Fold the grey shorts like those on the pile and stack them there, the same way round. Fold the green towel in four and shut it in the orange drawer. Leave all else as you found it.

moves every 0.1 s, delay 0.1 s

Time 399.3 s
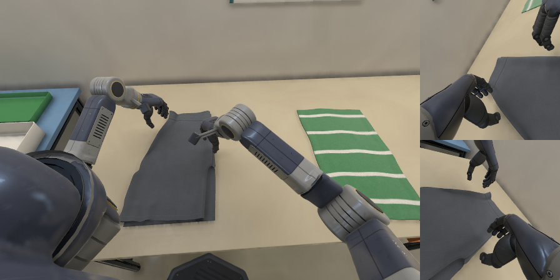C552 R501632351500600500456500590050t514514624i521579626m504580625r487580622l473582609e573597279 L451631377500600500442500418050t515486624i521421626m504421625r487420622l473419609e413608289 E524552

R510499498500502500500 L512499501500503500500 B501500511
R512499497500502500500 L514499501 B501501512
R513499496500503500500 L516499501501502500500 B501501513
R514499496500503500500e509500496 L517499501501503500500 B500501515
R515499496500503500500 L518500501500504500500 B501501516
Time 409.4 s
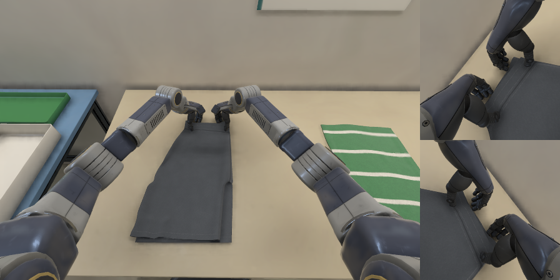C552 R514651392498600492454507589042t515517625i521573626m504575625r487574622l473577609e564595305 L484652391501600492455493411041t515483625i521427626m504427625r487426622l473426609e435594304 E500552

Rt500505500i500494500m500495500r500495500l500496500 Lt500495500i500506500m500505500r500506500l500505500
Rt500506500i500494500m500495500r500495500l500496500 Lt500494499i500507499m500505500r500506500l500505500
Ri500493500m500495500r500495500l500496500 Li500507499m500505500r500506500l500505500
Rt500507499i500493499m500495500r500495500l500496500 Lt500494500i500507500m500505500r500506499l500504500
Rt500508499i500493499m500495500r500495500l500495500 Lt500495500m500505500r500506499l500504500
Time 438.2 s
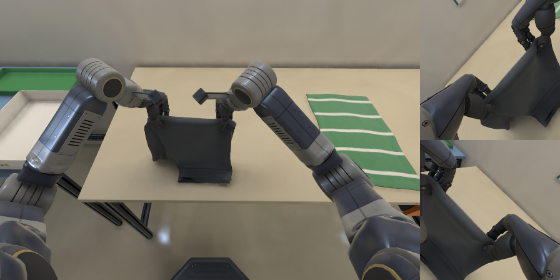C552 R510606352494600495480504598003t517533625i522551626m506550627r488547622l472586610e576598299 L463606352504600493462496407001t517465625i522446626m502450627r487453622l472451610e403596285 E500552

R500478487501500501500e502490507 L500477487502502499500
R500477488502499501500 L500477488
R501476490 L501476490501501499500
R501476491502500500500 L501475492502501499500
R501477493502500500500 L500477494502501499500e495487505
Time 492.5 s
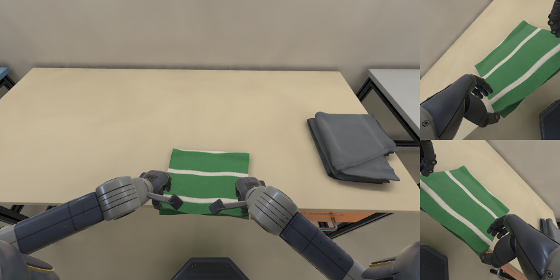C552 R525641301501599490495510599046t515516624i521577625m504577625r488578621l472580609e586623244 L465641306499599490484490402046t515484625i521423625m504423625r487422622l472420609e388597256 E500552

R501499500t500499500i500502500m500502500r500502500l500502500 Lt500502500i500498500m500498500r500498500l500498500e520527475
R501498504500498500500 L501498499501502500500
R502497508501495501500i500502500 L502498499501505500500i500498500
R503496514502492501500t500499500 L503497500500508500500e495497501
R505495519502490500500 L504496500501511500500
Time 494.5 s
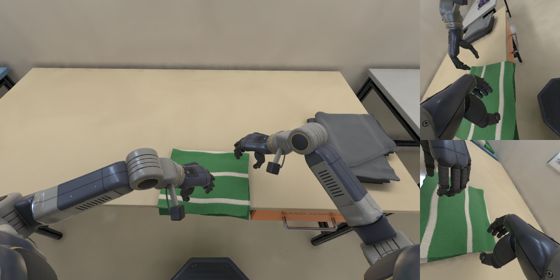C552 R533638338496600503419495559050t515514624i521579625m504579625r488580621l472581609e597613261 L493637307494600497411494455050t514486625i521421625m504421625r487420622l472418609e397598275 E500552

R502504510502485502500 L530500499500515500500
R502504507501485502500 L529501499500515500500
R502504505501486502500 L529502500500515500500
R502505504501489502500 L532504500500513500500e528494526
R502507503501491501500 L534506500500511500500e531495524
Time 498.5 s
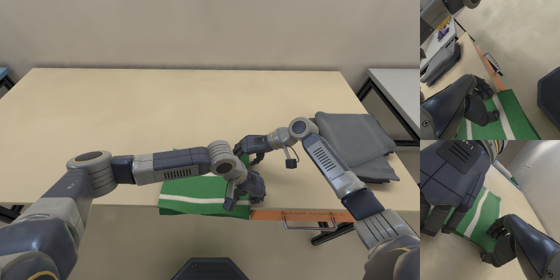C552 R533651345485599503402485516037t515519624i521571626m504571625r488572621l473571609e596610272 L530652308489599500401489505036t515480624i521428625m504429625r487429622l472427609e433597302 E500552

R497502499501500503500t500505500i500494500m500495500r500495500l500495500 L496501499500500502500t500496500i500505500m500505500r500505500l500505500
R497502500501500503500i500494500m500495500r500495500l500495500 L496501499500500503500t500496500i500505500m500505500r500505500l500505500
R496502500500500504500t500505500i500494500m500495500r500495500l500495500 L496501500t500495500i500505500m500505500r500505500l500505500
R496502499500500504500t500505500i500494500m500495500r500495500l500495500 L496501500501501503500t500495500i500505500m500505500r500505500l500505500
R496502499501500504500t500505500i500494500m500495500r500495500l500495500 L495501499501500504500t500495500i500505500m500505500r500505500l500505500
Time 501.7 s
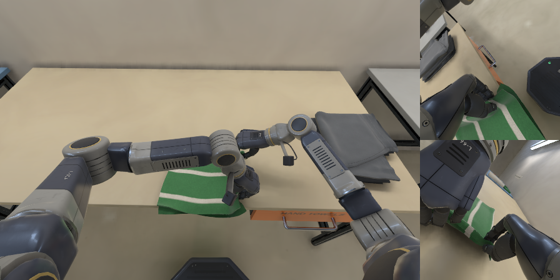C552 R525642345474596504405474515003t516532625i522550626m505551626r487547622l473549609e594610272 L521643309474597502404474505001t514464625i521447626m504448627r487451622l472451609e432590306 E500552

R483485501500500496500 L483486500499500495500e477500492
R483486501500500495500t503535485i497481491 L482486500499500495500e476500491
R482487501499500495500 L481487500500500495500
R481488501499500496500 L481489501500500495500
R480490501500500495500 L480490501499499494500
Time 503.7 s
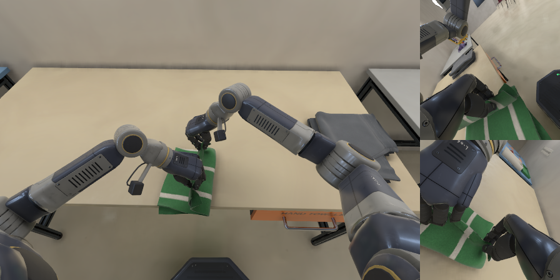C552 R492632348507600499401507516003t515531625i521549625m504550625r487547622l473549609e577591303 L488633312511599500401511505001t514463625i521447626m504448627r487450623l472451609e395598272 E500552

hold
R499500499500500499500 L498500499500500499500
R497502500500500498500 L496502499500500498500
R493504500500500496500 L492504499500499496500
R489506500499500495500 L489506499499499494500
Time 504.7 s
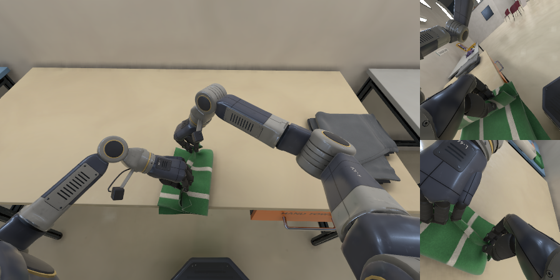C552 R483638349522597496404522515003t515531625i521549625m503549625r487547622l473549609e565587309 L479639312528596499404528505001t514463625i522446626m504448627r487450623l472451609e395605258 E500552

R487511500500500492500 L487512500500500491500
R488511501499500492500 L488512500500500492500r501507497
R489510501499500492500 L488512499499500492500
R492508500499500493500 L490510499499500493500
R495506500500500495500 L494507499500500495500
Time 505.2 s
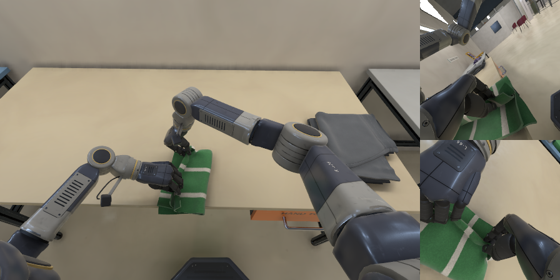C552 R477644349537593494408537515002t515531625i521549625m503549625r487547622l473549609e550583311 L473646313544590498410544505000t514463625i522447626m504448627r487451623l472451609e398610248 E500552

R498503500 L497504499500500497500
R501501500500500499500
hold
hold
R501498500t503537485
R502497499501500501500t503530488i498487494m501496497r500504501l498504501 L499501499t504471487i498515494m501507495r501501498l499496501
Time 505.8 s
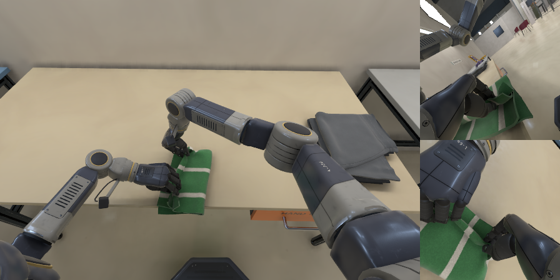C552 R476646349540591494410541515002t515531625i521549625m503549625r487547622l473549609e545582311 L472647313548588498412548505000t514463625i522447626m504448627r487451623l472451609e399611247 E500552

R504496499501500503500t501509496i500509502m500512501r499518502l497513502 L498502500500500502500t502495497i499495500m500491499r500490500l497484502
R503497499501500507500t500487499i500528501m500529501r499533502l499531501e515503500 L498500500500500508500t500521500i500477500m500477499r498471500l498470501
R501498499501500510500t499476500i500531500m500532501r499531499l500528500 L499499499500499513500t500527499i500473499m500476499r500469500l501470499
R500499499501500510500t499473500i499525497m501523499r501519498 L500498499501499513500t500529499i498477498m500482499r501477499
R499499498501500509500t500486499i499512498m501509499l502510498 L500498499501500510500t500514499i498488499m500488499l502490498
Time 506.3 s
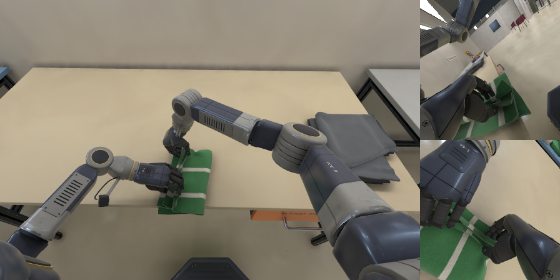C552 R476645349532595496407532516036t515523625i522572627m503575626r486576624l470576611e551584311 L470648313538592498408538505034t515477625i523428627m504428626r485426623l470424611e397609249 E500552

R498499499501500507500t500497499i500503499r501502499 L499498499500500508500t500507500i499496500m500494500l501496499e492490510
R499499499501500506500 L499499499500500507500t500503500m500497500
R498499499501500505500 L498499500501500506500t500501500
R499499499501500504500 L498498499501500504500t500498500
R499499499501500503500 L498498499500500504500
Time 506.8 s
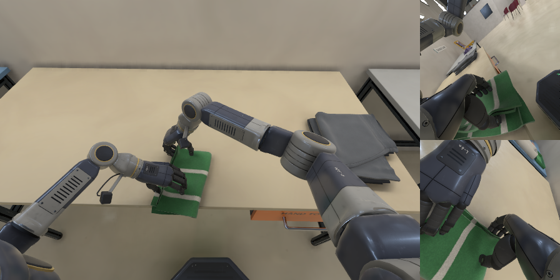C552 R474645349519598497403519516058t515510624i521583625m504584625r487583621l472586609e556588309 L469648313523597499403523505060t515492624i521417626m504417626r487416622l472414609e393604252 E500552

R498499499500500503500 L499499499500500504500
R498499500500500503500 L499499499501500503500
R498500500501500502500 L498499499500500502500
R498499499501500502500 L498499500500500502500
R498499499 L498499500500500503500
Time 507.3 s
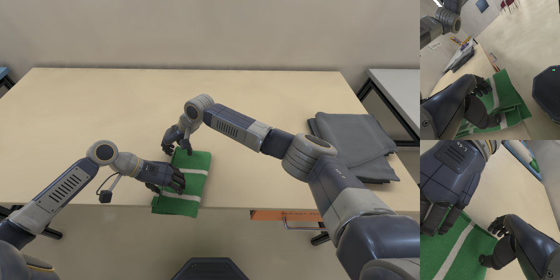C552 R473645350514599498402514516058t515510624i521583625m504584625r487583621l472586609e557590308 L467647313518598499402518505058t515490624i521417626m504417625r487416622l472414609e392602254 E500552

R498499500500500502500 L498499499
R498499499 L498499499500500502500
R498500499500500501500 L498499499
R498500499501500501500 L498499499501500501500
R498499499501500502500 L498499499501500501500
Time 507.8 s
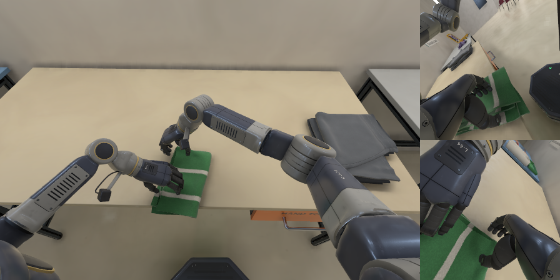C552 R471645350511599498402512516058t515510624i521583625m504584625r487583621l472586609e556590308 L465647313514599499401514505058t515490624i521417626m504417625r487416622l472414609e391601254 E500552

R499499499 L499499499500500502500
hold
hold
hold
hold
hold
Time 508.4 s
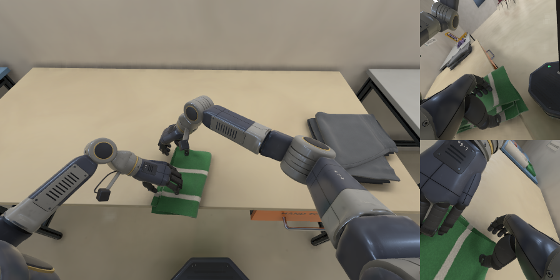C552 R470645350510600499402510516058t515510624i521583625m504584625r487583621l472586609e556591308 L464647313512599499401512505058t515490624i521417626m504417625r487416622l472414609e391601255 E500552

R502499499 L502500499
hold
L502499499
R501499499
hold
R501496499 L500496499
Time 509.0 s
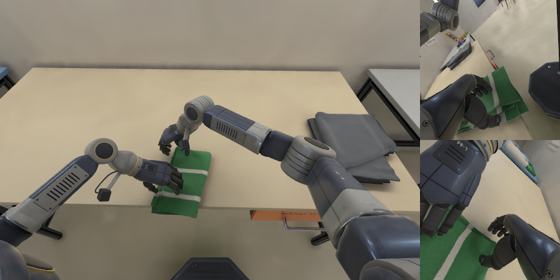C552 R470645350510600499402510516058t515510624i521583625m504584625r487583621l472586609e557591308 L465647313512599499401512505058t515490624i521417626m504417625r487416622l472414609e391601255 E500552

R501490499500500501500 L500491499500498500500
R503482499500501502500 L500483498500495500500
R506474499501503504500e513493503 L499475498500493501500e492490497
R509475499501505504500 L497475499500489502500e491490495
R511484498501507503500 L496482501500485501500e494495489
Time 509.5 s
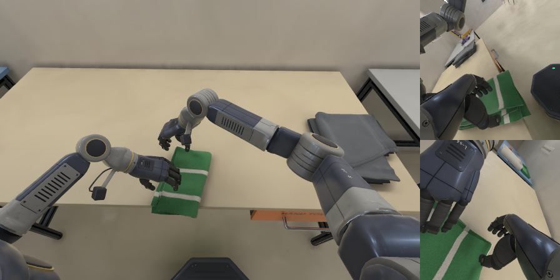C552 R471636350506600500402505519058t515510624i521583625m504584625r487583621l472586609e560589308 L464638313511599500401511496058t515490624i521417626m504417625r487416622l472414609e389598253 E500552

R513492498501508503500 L494489502500483501500
R516494498501508504500 L492492503499483501500
R521494498501509503500 L490492506499483501500
R525495497501509503500 L489492508500483501500
R527496497501509503500 L488494508500483501500
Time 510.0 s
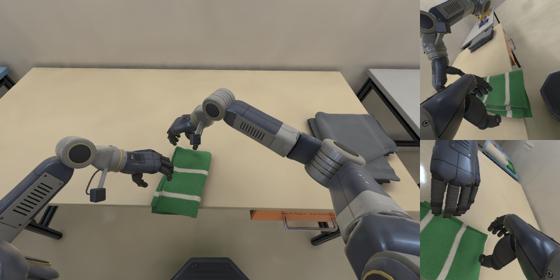C552 R480631350500600501406499535058t515510624i521583625m504584625r487583621l472586609e571591305 L459633316508600502407509464058t515490624i521417626m504417625r487416622l472414609e387597246 E500552

R528496497501508503500 L486495508500483502500
R529496496501508503500e525507484 L485495509500483502500
R529498496501509503500 L485496510499483501500
R528499497501509502500 L485497510499483501500e499498496
R526499497501509502500 L485498510500483501500e499499496
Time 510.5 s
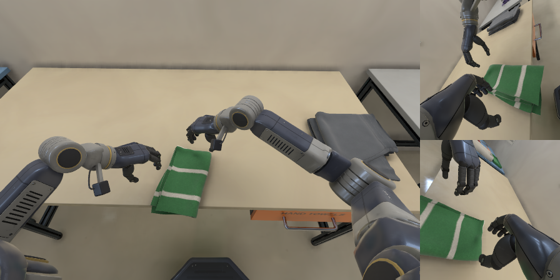C552 R495630348494600504414492550058t515510624i521583625m504584625r487583621l472586609e585597296 L450630322505600503424506436058t515490624i521417626m504417625r487416622l472414609e386597241 E500552

R524499496502509502500 L485499509500483501500
R523500496502509502500 L486499508499483501500
R522500496502509502500 L486499508499483501500
R522501496502510502500 L486500508499483500500
R523502495502510501500 L485500509500483500500
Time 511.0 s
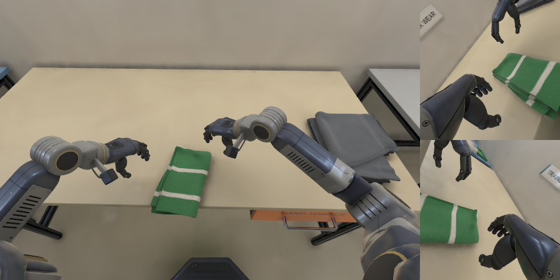C552 R508629347491599510425487564058t515510624i521583625m504584625r487583621l472586609e593603284 L442630327503600503449504414058t515490624i521417626m504417625r487416622l472414609e387597239 E500552

R523502495502509501500 L484500509500483501500
R523502495502509502500e507508476 L484499509499482501500
R524502495502509502500 L483499510499482501500
R524503495502510501500 L483500510499483501500
R524504495502510501500 L483500511499483500500
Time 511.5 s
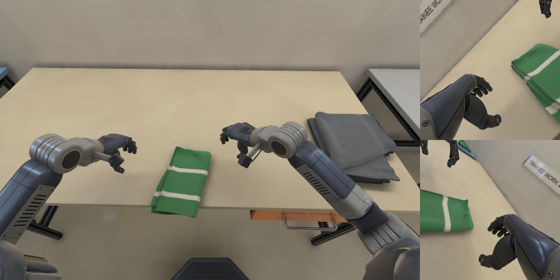C552 R521631345489598515439481577058t515510624i521583625m504584625r487583621l472586609e597610269 L432630333501600502481502402058t515490624i521417626m504417625r487416622l472414609e389601240 E500552

R524504494502509502500 L482499511499483500500
R524504494502509502500 L481499511499483501500e500500511
R523504495502509501500 L482499510500484501500e500499511
R520503495501508501500 L484499509500486501500
R516503496501506501500 L487500507499489501500
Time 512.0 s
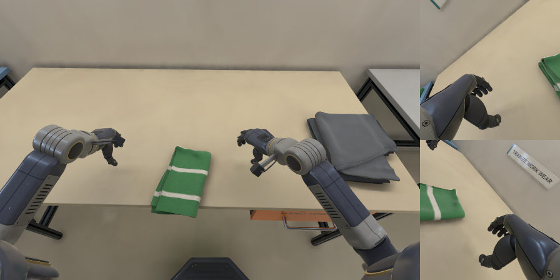C552 R534634343489597521454476586058t515510624i521583625m504584625r487583621l472586609e596616252 L422630339501600501513501401058t515490624i521417626m504417625r487416622l472414609e390602245 E500552

R512503497501504501500 L491500505500493500500
R507502498500503500500 L495499503500496500500
R503500498
R501499499500500500500
hold
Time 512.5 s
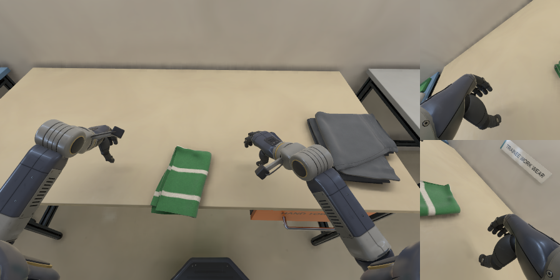C552 R538635342490597522459475588058t515510624i521583625m504584625r487583621l472586609e594618246 L418630341500600500523500403058t515490624i521417626m504417625r487416622l472414609e390602248 E500552

R500500499
B498499496
B494498485
R501499498 B488496470
B482494455
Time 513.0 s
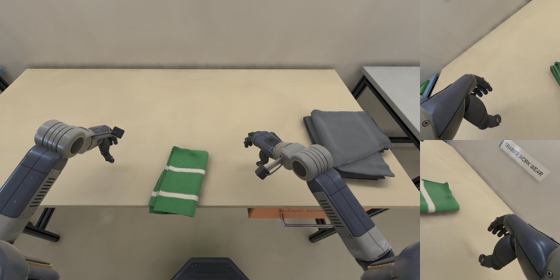C552 R539635342490597522459476588058t515510624i521583625m504584625r487583621l472586609e594618247 L419630341500600500523500403058t515490624i521417626m504417625r487416622l472414609e390602247 E500552

B476493443
B473492436
B472491433
B473491433
B475493438
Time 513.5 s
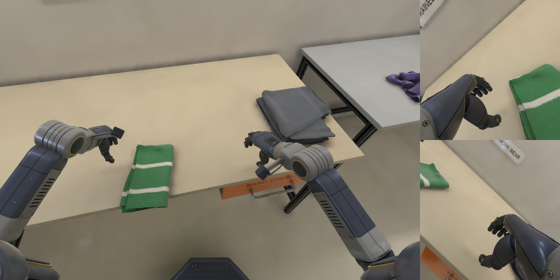C552 R538634342490597522459475588058t515510624i521583625m504584625r487583621l472586609e593618250 L418630341500600500522500403058t515490624i521417626m504417625r487416622l472414609e389602247 E500552

B479494447
B483495459
B489496474
B496498489
hold
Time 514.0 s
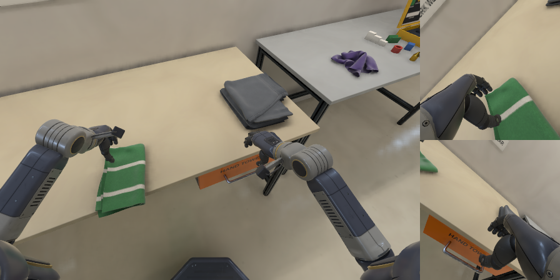C552 R538634343490597523459475588058t515510624i521583625m504584625r487583621l472586609e594618248 L418630342500600500523500403058t515490624i521417626m504417625r487416622l472414609e390602249 E500552

hold
hold
hold
hold
hold
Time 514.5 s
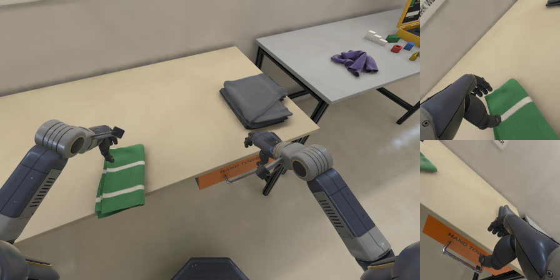C552 R538635342490597522459475588058t515510624i521583625m504584625r487583621l472586609e594618246 L418630341500600500522500403058t515490624i521417626m504417625r487416622l472414609e390602248 E500552

hold
hold
R502504497501500500500t500510500i500491500m500492500r500491500l500492500
R504509493502500501500t500513500i500487500m500488500r500488500l500488500
R505514491504500502500t500513500i500488500m500488500r500488500l500489500
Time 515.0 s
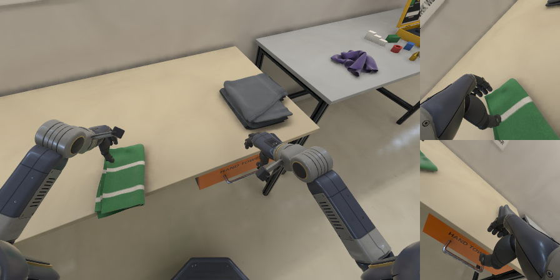C552 R539636341490597523459475588049t515515624i521578625m504580625r487579621l472581610e594618245 L419630341500600500522500403058t515490624i521417626m504417625r487416622l472414609e390602248 E500552

R506520490505500502500t500502500i500499500m499500500r500496500l500495500
R506527489506500503500t501511498i499495499m500498499r500496500l500496500e511490473
R506532490506500503500t500502500i500497500m500496500r500498500e521482479
R505534492507501503500m500495500e519484487
R503535495507501504500i500501501m500500501e511491492
